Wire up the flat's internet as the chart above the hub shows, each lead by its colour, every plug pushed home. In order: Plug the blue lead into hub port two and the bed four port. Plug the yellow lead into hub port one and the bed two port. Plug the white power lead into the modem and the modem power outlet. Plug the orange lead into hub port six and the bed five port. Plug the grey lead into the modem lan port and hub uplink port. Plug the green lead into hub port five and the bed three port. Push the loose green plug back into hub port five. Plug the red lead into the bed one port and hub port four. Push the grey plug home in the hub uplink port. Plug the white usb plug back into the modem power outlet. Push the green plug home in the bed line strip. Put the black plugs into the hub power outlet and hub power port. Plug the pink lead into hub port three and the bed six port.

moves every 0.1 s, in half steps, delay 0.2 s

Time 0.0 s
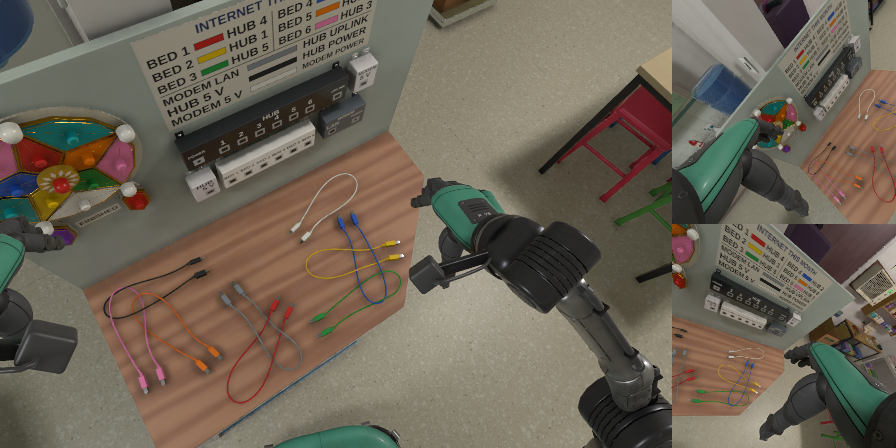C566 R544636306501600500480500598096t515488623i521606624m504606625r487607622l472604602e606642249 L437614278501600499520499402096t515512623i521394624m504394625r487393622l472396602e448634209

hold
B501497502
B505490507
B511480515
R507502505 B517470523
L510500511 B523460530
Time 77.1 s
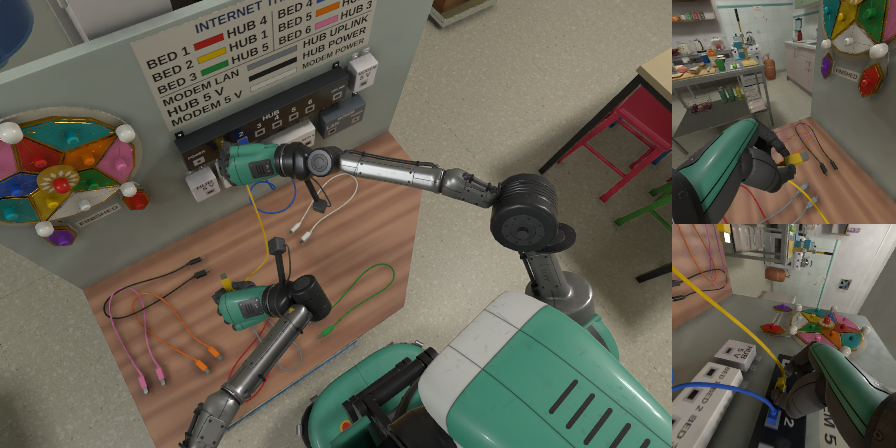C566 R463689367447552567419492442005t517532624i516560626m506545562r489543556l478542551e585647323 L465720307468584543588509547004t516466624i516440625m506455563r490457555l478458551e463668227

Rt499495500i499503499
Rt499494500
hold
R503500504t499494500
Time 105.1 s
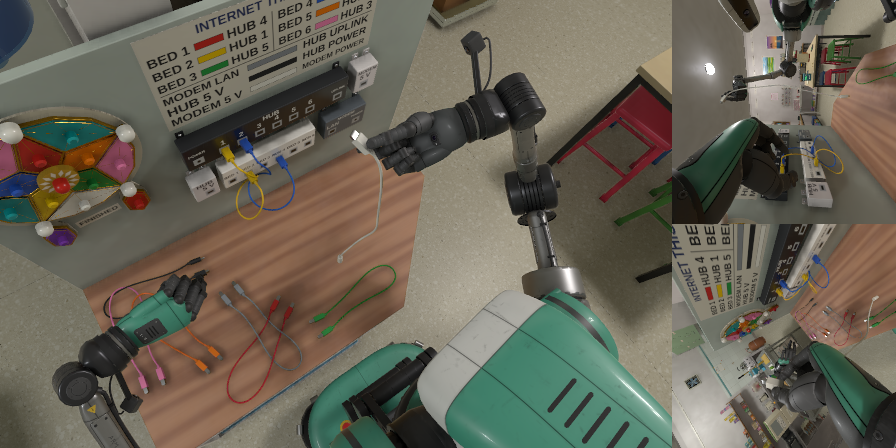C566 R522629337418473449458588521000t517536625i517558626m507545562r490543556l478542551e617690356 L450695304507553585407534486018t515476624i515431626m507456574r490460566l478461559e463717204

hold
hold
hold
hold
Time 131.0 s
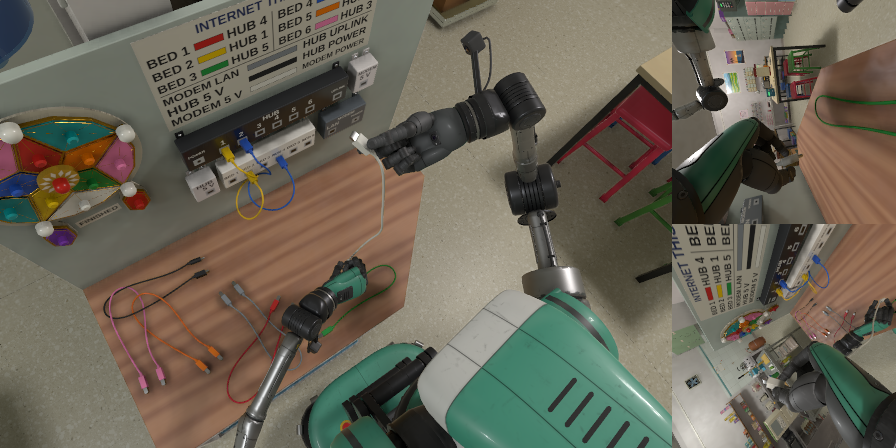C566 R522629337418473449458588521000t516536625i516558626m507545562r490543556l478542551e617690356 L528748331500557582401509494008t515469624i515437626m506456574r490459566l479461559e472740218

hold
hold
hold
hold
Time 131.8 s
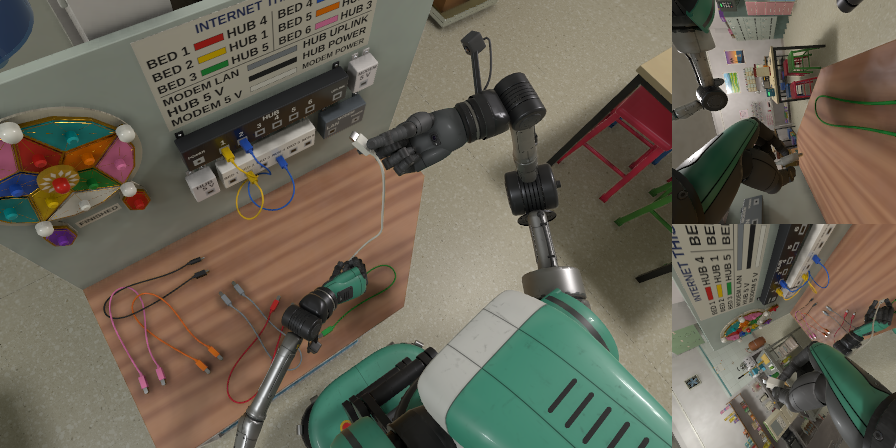C566 R522629337418473449458588521000t517536625i516558626m507545562r490543556l478542551e617690356 L528748331500557582401509494008t515469624i515437626m506456574r490459566l479461559e472740218

hold
L502498498496500499500
L501498496492500499500
L500498498492500499500
Lt500497500i500504500
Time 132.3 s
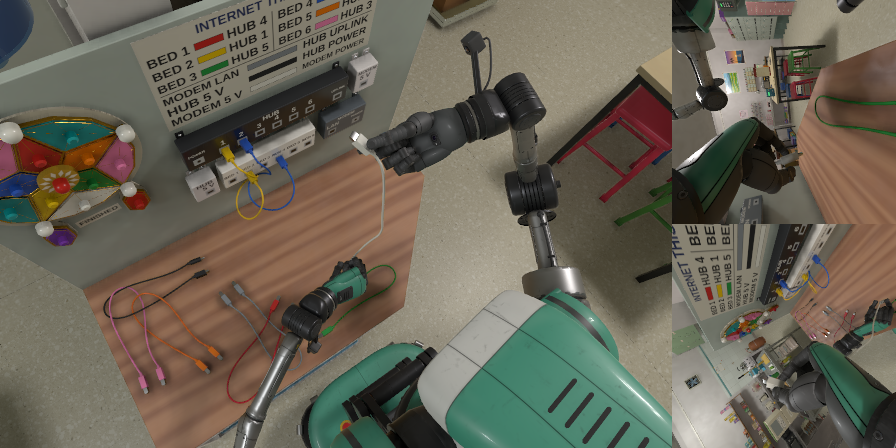C566 R522629337418473449458588521000t517536625i516558626m507545562r490543556l478542551e617690356 L528748330501559581401510494008t515469624i515437626m506456574r490459566l479461559e472740219

Lt500495500i500506500
Lt500495500i500507500
Lt500495500i501507500
Lt501495499i501507498
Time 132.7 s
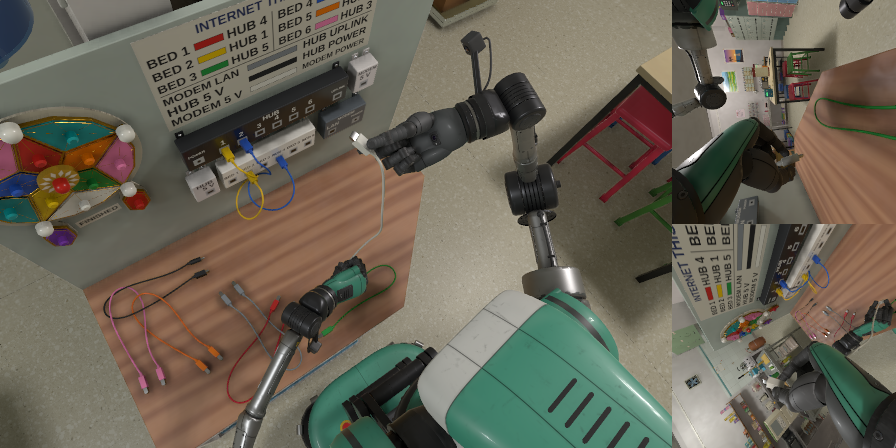C566 R522629337418473449458588521000t517536625i516558626m507545562r490543556l478542551e617690356 L528748330501561579401510494003t515466624i516441626m506456574r490459566l479461559e472740219

Lt502486496i503516495m500500498r500500498l500500498
Lt502478492i504523491m500500497r500500497l501500497
Lt502476491i504523490m500500497
Lm500500497r500500497l501499497
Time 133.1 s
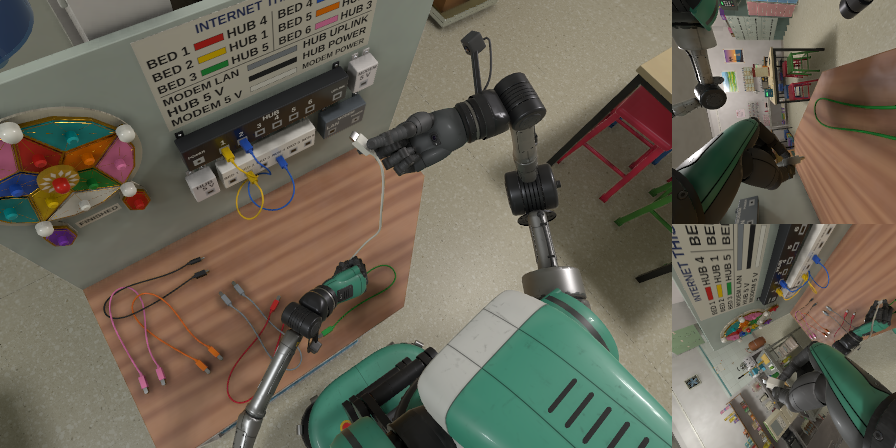C566 R522629337418473449458588521000t517536625i516558626m507545562r490543556l478542551e617690356 L528748330501561579401510494001t515466625i516443626m506456573r490459565l479461559e472740219

Lm500500497r500500497
Li503522490m500500497l500500498
Lm500500497r499500497l500500498
hold
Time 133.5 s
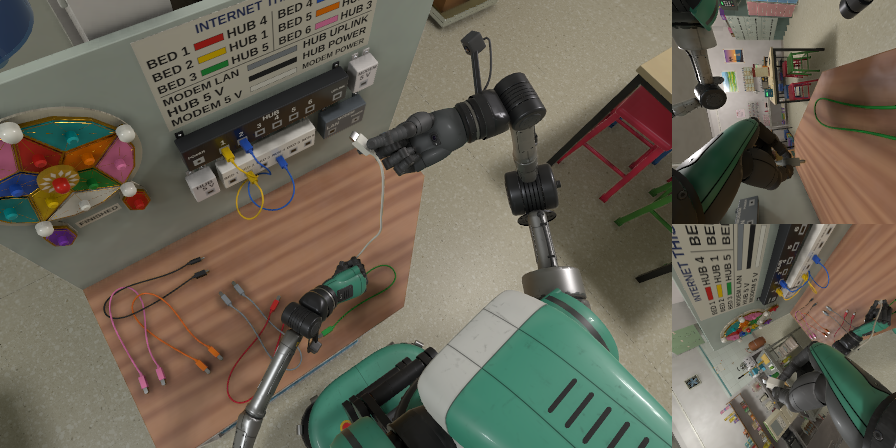C566 R522629337418473449458588521000t517536625i516558626m507545562r490543556l478542551e617690356 L528748330501561579401510494000t512465625i517445626m506456569r491459561l479460555e472740219

Lm500500497r500499497l500499498
hold
R502502500500502500500 L500494498502502502500
R509526507497504496500 L491476493505506509500m500499498r500499498l500499498
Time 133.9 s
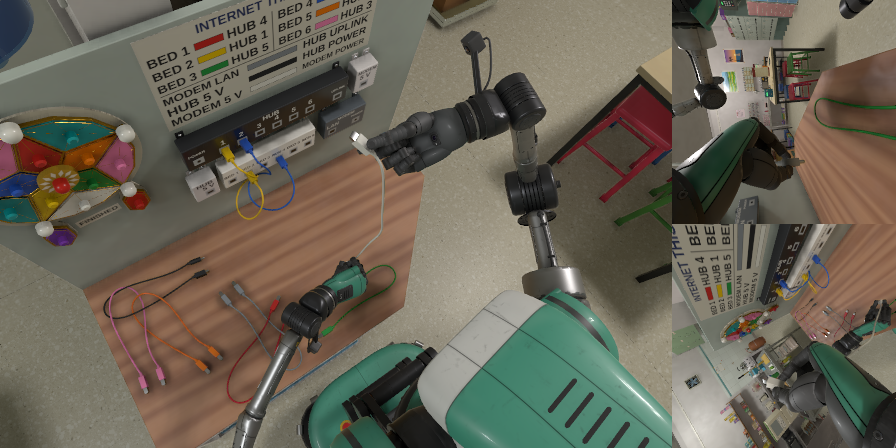C566 R522629337418473449458588521000t517536625i516558626m507545562r490543556l478542551e617690356 L528748330501561579401510494000t511465625i516445626m506456565r490459558l479459553e472740219

R519554517497508494500 L484452490511512519500
R529578534495512491500 L490430501518520528500
R538590549494516487500 L503416520523526535500
R544594564494518485500t501517494i503483494 L523424545526528539500
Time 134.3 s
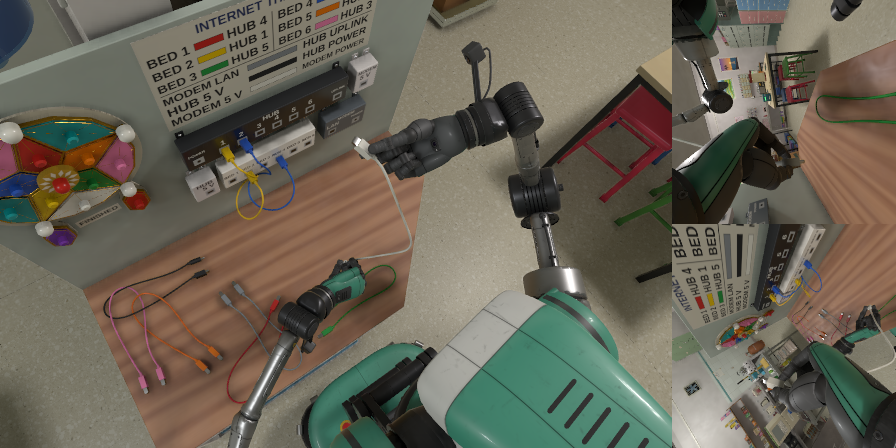C566 R526639341415475454462590521000t517536625i516558626m507545562r490543556l478542551e624697357 L526739330501555584400498502000t511465625i516445626m506455564r490458556l478458551e469736221

R545594572494518485500t501520492i504480492 L541442569526528539500
R542588579494518485500t501522491i504478490 L549460586526528539500
R539584583494518485500t502525490i504474488 L550474592526528541500
R537580587492518485500t504526488i502471485 L545484594526528541500
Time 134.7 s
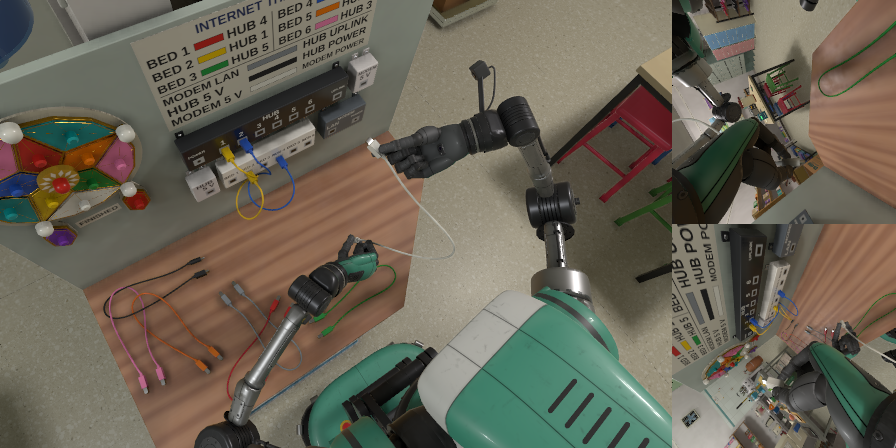C566 R534659356407483467475595521000t516537625i520558626m507545562r490543556l478542551e639706354 L533726343506539592407469519000t511465625i516445626m506455564r490458556l478458551e471733242

R536576592491518483500t504520493i501479491 L541492599528528540500
R531572596493518483500t504514495i503485494e531502489 L534496602528528538500
R523568602494520485500t504516494i503484494 L526500605528528538500
R516560607494520485500 L514502609528528540500
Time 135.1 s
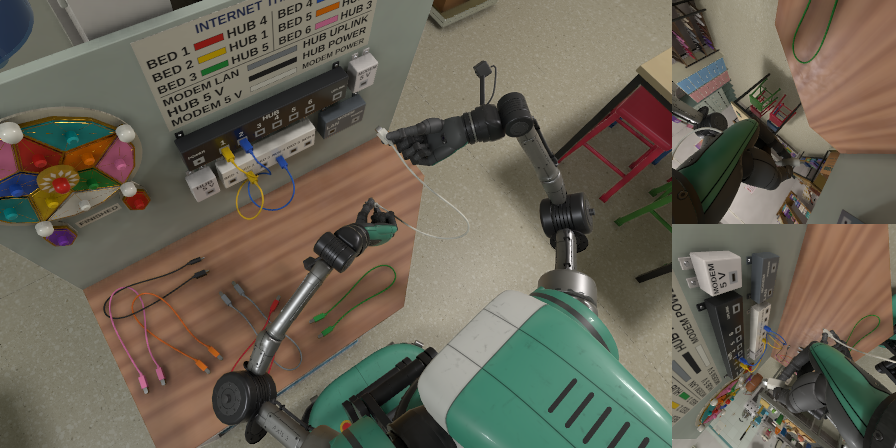C566 R542675375402492480488598518000t516536625i516558626m507545562r490543556l478542551e648709351 L542723364516524596426439528000t511465625i516445626m506455564r490458556l478458551e478728262

R508554608494518485500t502520493i503481492 L507504610526528541500
R495542602494518487500t502522491i504478490 L492504608526528539500
R483530590494516489500t502525490i504475489 L482504606526528539500
R476514570497510492500t503528488i506473487 L470504598525524535500
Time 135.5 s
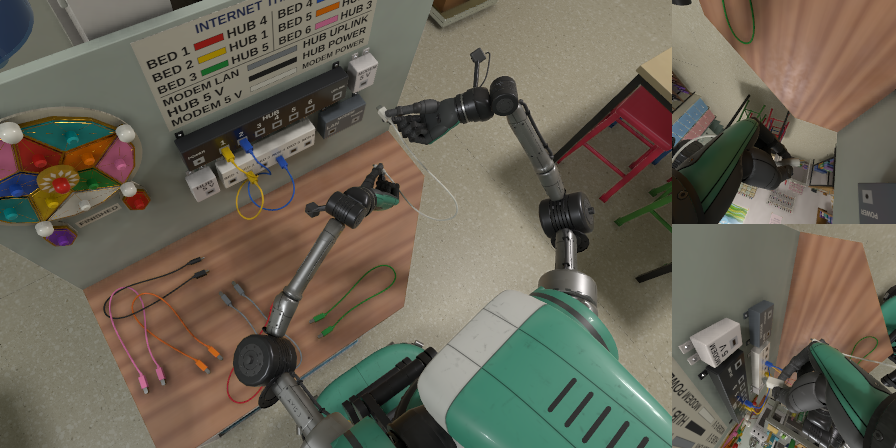C566 R544688398400501493500599514000t517536625i516557626m507545562r490543556l478542551e645709352 L544723387531512594453416527000t511465625i516445626m506455564r490458556l478458551e488720277

R475506550499506494500t503530486i506471485 L466502586523520529500
R484500527 L466502568515512520500
R493496507500502500500 L469500551508506511500
Rt502523491i504477490 L480500527e518476513
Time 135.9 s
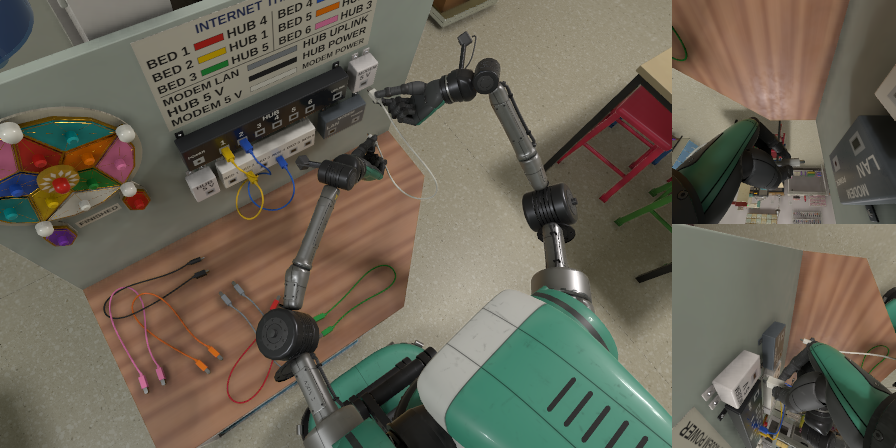C566 R540690410400506497505599512000t517537624i516557626m507545562r490543556l478542551e636707355 L539723405544507590476405519000t511465625i516445626m506455564r490458556l478458551e498712286

R500498498t501514495i503485494l500500499 L491500509
hold
hold
hold
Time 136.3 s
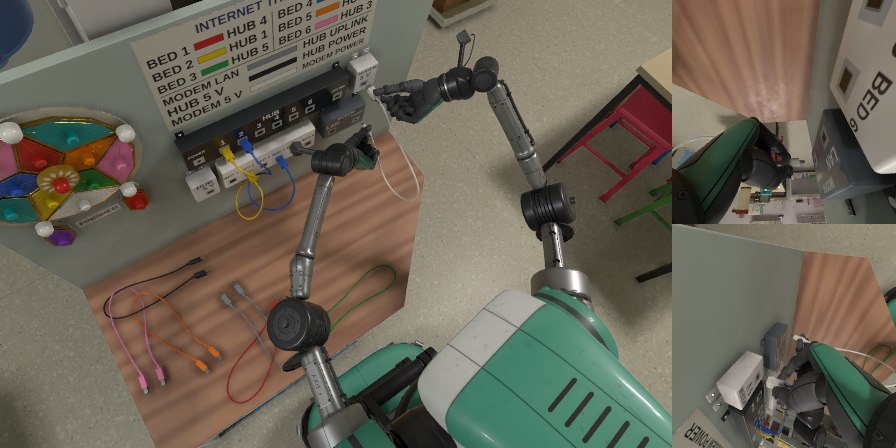C566 R540690410400505498505599512000t517536625i517558626m507545562r490543556l478542550e636707355 L537723408544506589477404518000t511465625i516445626m506455564r490458556l478458551e501709288

hold
hold
hold
R500496498 L498500498
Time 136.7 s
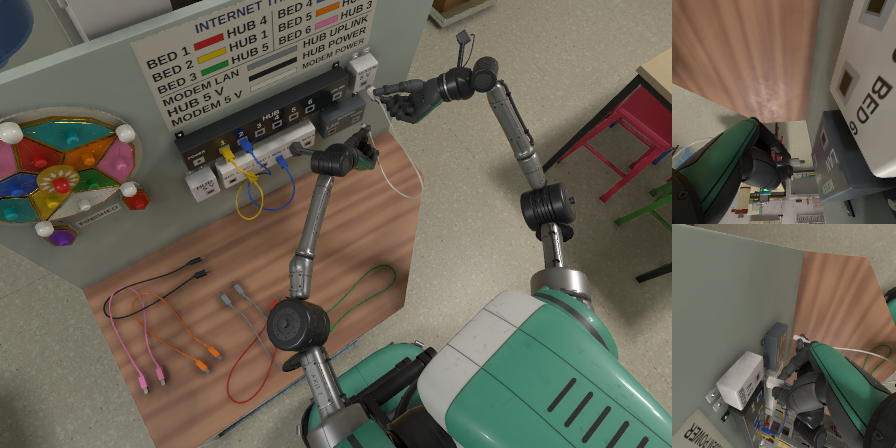C566 R540690410400505498505599512000t517536624i517558626m507545562r490543556l478542550e636707355 L536724409544506590477404518000t511465625i516445626m506455564r490458556l478458551e501709288

hold
hold
hold
hold
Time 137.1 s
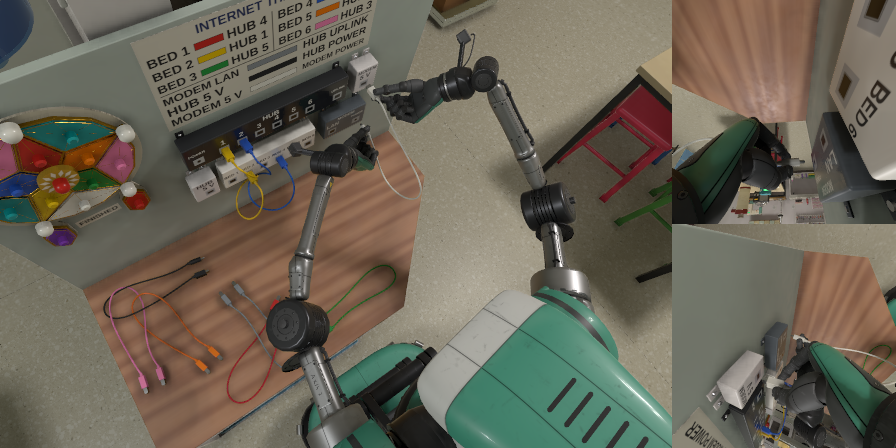C566 R540690410400505498505599512000t517536624i517558626m507545562r490543556l478542550e635707355 L536724408544506590477404518000t511465625i516445626m506455564r490458556l478458551e500709288

hold
L496498501502498502500
L493496505504494501500
L491496505504492501500e491490497
L491496505502492502500e490486498
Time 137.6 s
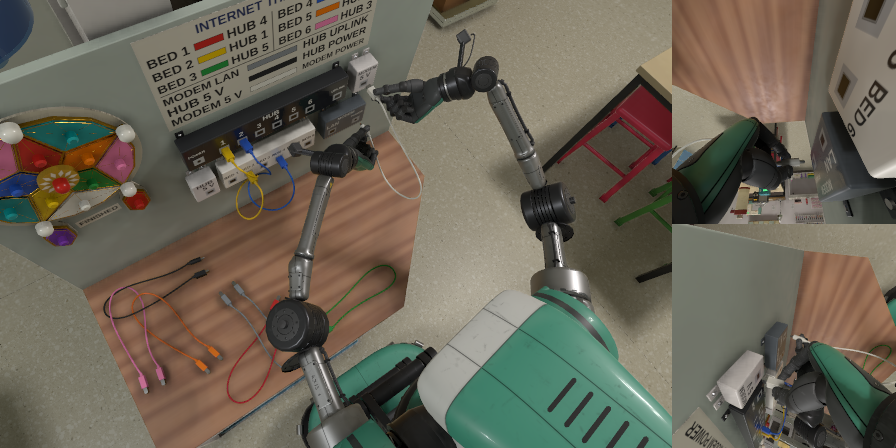C566 R540690410400505498505599512000t517536624i517558626m507545562r490543556l478542550e635707355 L535723409542505590478404516000t511465625i516445626m506455564r490458556l478458551e500709288

L492496503502496502500e494490499
hold
hold
hold
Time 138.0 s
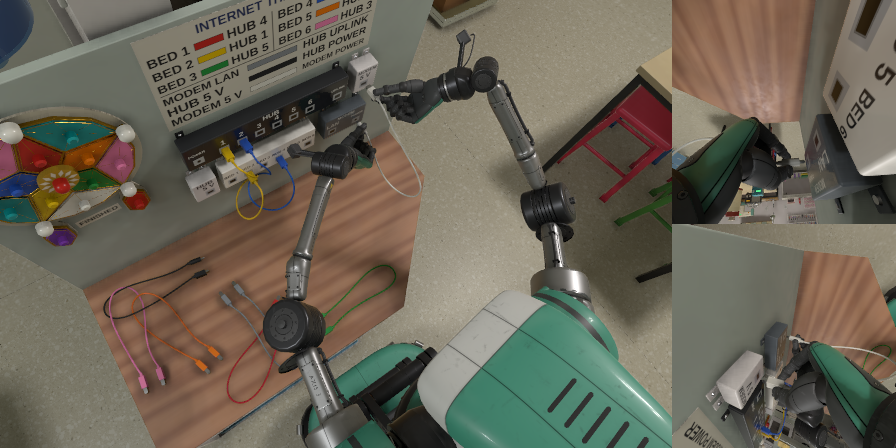C566 R540690410400505498505599512000t517536624i517558626m507545562r490543556l478542550e635706355 L534723410539504592478403514000t511465625i516445626m506455564r490458556l478458551e499707288

hold
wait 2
L500500502500498500500
L498500502
L497500505e503488504
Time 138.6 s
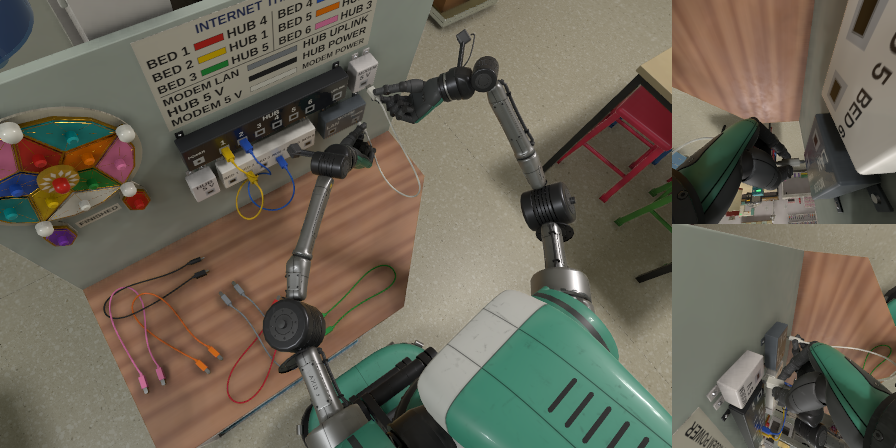C566 R540690410400505498505599512000t517536624i517558626m507545562r490543556l478542550e635707355 L534723410539504592478403514000t511465625i516445626m506455564r490458556l478458551e499707288

L495500507e503482504
L495500509e507484505
L493500509e507490507
hold
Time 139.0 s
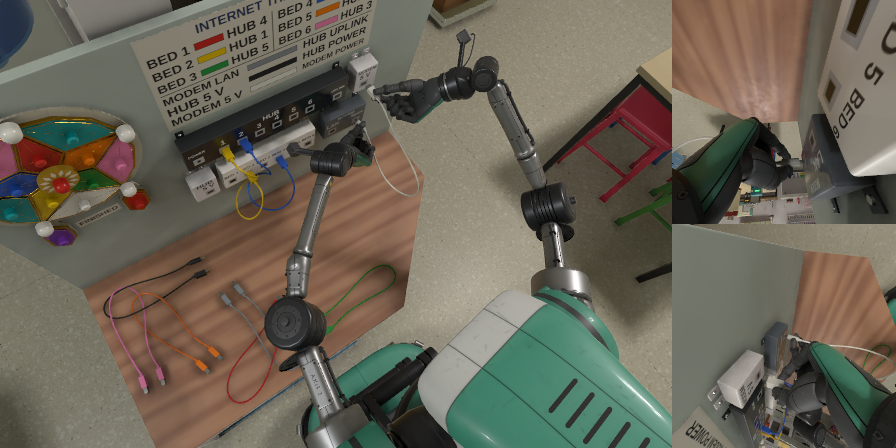C566 R540690410400505498505599512000t517536624i517558626m507545562r490543556l478542550e636706355 L533723411539504592478404514000t511465624i516445626m506455564r490458556l478458551e500705288

hold
hold
hold
hold
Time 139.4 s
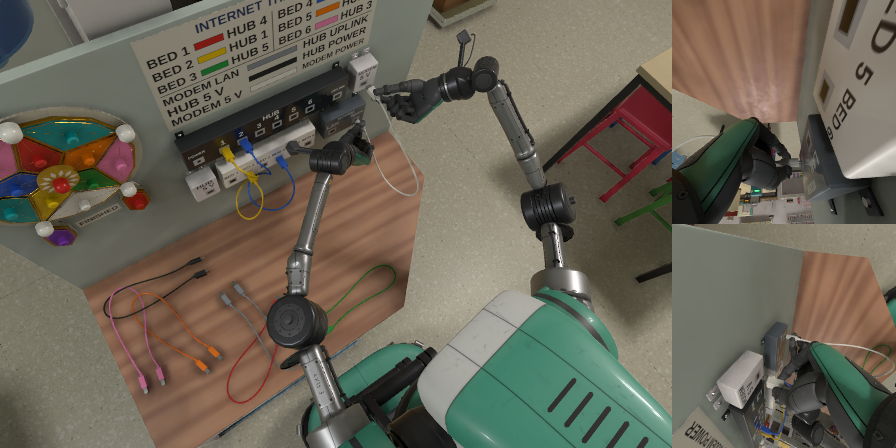C566 R540690410400505498505599512000t517536624i517558626m507545562r490543556l478542550e635707355 L533723412539504592478404514000t510464624i516444626m506455564r490458556l478458551e500704289

hold
hold
hold
Rt502514495l500500501 L495496505
L491496507
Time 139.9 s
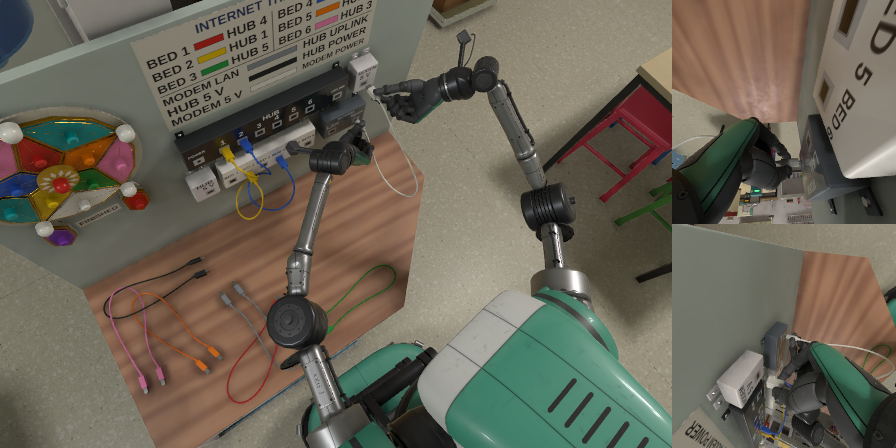C566 R540690410400505498505599512000t517536624i517558626m507545562r490543556l478542550e635707355 L533723412539504592478404514000t510464624i516444626m506455564r490458556l478458551e500704289

L489496510e509486505
L489496510e509482505
L488496512t508479492m500500499r499499500e511484506
L490498512e511488506
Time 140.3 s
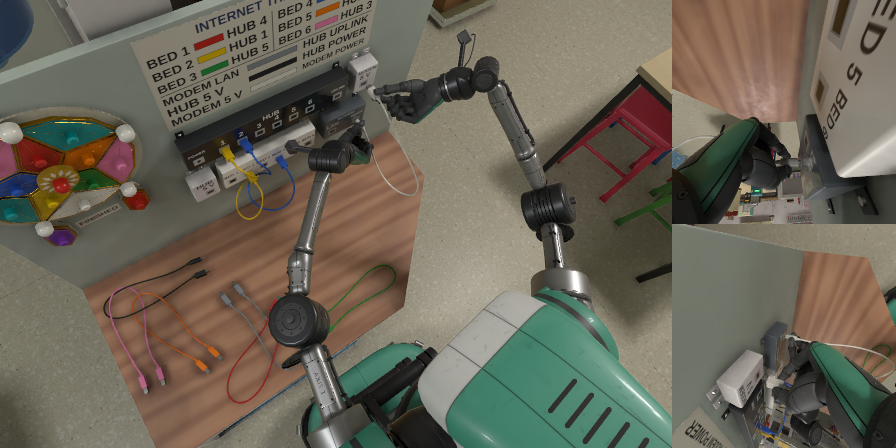C566 R540690410400505498505599512000t517536624i517558626m507545562r490543556l478542551e636706355 L532723413539504592478404514000t510463624i516444626m506455564r490458556l478458551e501702289

Le509494505
L491498507
hold
Lt508481493
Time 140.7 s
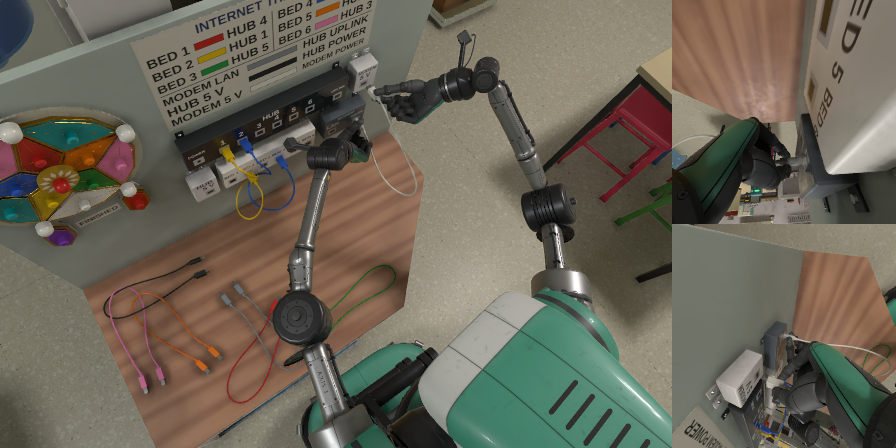C566 R540689409400505498505599512000t517536624i517558626m507545562r490543556l478542551e636706355 L532723413539505592478404514000t510463624i516443626m507455563r490457556l478458551e502701290

hold
hold
L494498503
L496500499t506485495i503518493
Lt502495499i501506498
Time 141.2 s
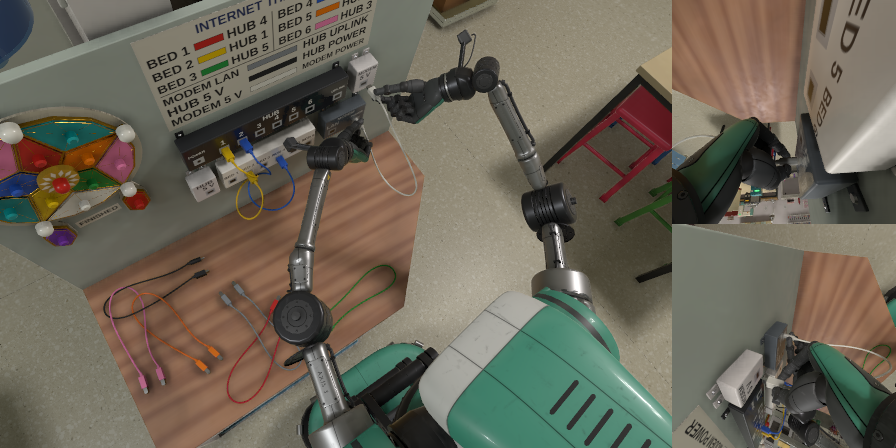C566 R540690410400505498505599512000t517536624i517558626m507545562r490543556l478542551e636706355 L532723413539505592478404514000t510463624i516443626m507455563r490457556l478458551e502701290

L496500501t499500500i500499500
Lt500501500i500498500
Lt500501500
Lt501502500i500498500
Lt502505499i499494499m500500502r500501501l500501501
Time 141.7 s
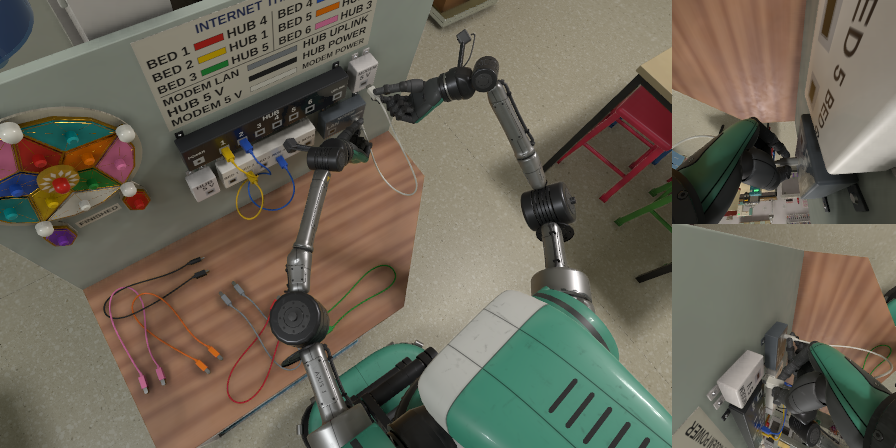C566 R540690410400505498505599512000t517536624i517558626m507545562r490543556l478542551e635706355 L531723413538504592478403514002t509465624i516440627m507455563r490457556l478458551e501701289

Lt504508500i499493499r500502504
Lt504506500i499495499m500501507r500501503l500501504
Lt504502501i500499500m500503506r500501507l501501503
L500498498m500501507l501501506
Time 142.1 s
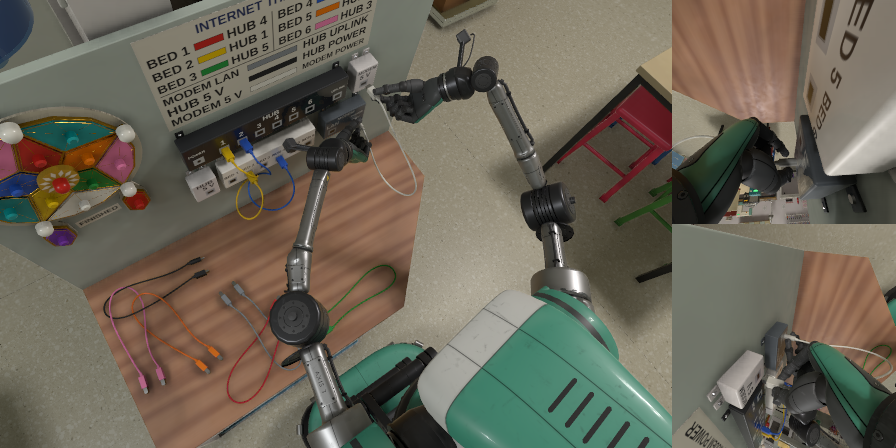C566 R540690410400505498505599512000t517536624i517558626m507545562r490543556l478542551e635706355 L531723413538504592478403514011t512471624i515435626m507455565r490459558l478459552e501701289

L496498486m500500505
L494498473r500500502l500500503
L489498455r500500502l500500502e438498467
L487496443
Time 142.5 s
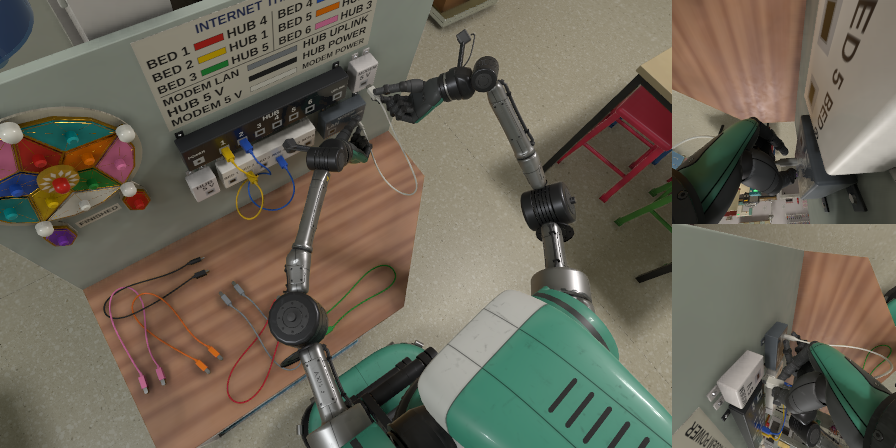C566 R540690410400505498505599512000t517536624i517558626m507545562r490543556l478542551e636706355 L531723412538504592478403514011t515472625i515435626m507457573r490459564l479461558e497702287

L484496434
L485498425
L484496420
L484496420
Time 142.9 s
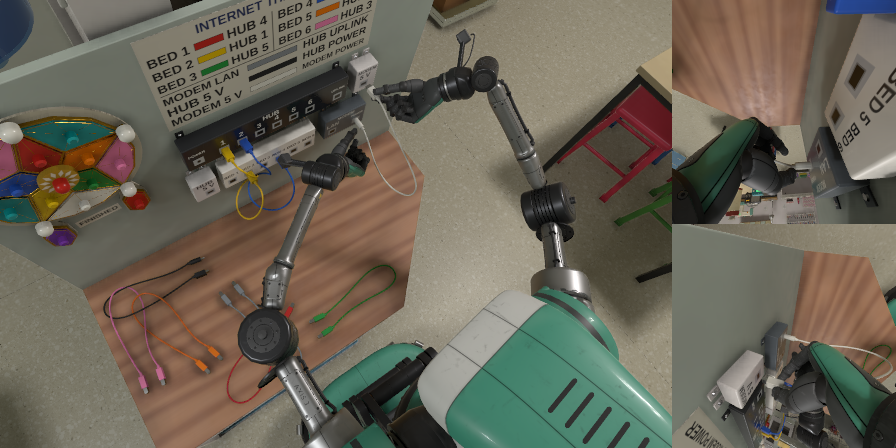C566 R540690410400505498505599512000t517536624i517558626m507545562r490543556l478542551e636706355 L528722399538504592478403514011t515471625i515435626m507457573r490459566l478461559e482701277

L486496421
L489496425
L495492424499500496500
L498488421499500494500t500502500i500498500
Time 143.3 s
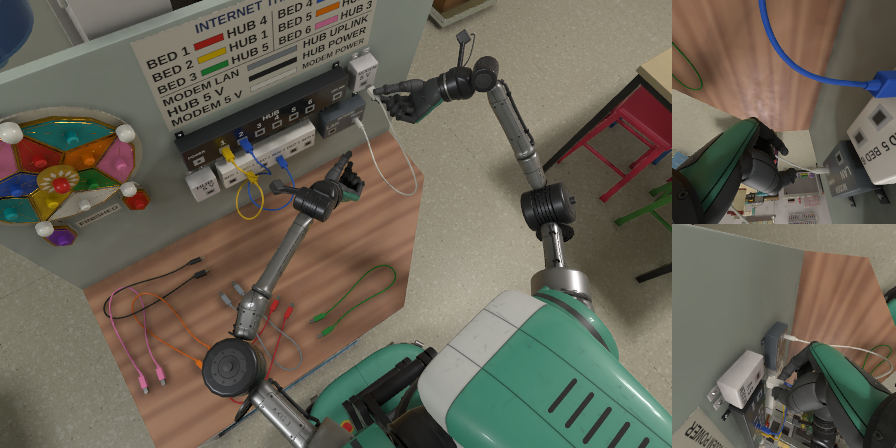C566 R540690410400505498505599512000t517536624i517558626m507545562r490543556l478542551e636706355 L525722383538504592478403514011t515471625i515435626m507457573r490459566l478461559e470701264

L498482421500500490500t500504500i500496500
L499476423500500486500
L499470425499500482500
L499462429501500480500
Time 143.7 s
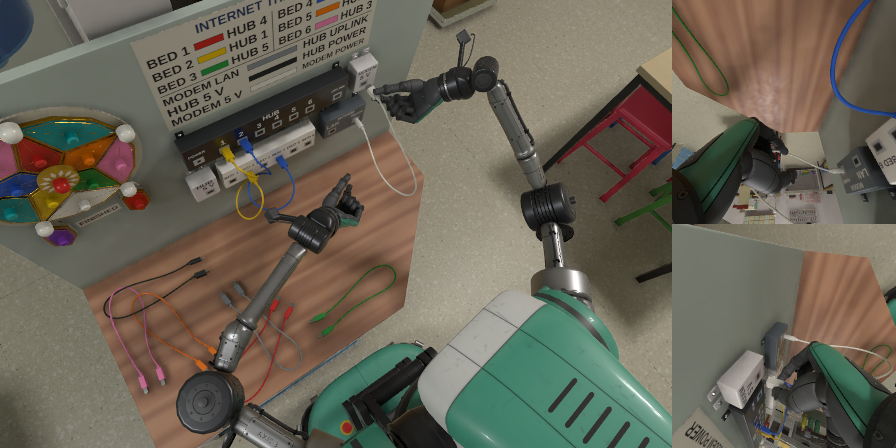C566 R540690410400505498505599512000t517536624i517558626m507545562r490543556l478542551e636706355 L525719366538502593472405513015t515474625i515432626m507457574r490459566l478461559e463701250

L495448440502498473500
L489436451503498469500
L482426460505498465500
L475418465508498462500e492500449
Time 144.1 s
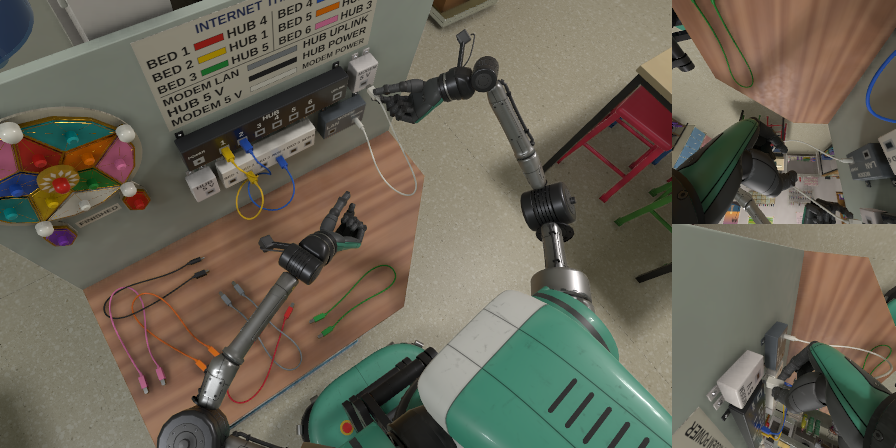C566 R540690410400505498505599512000t517536624i517558626m507545562r490543556l478542551e636706355 L524710353536495593457411512017t515475625i515431626m507457574r490459566l478461559e459701237

L465410471510498460500
L458404474512496460500
L450404477512496460500
L446408478512498462500
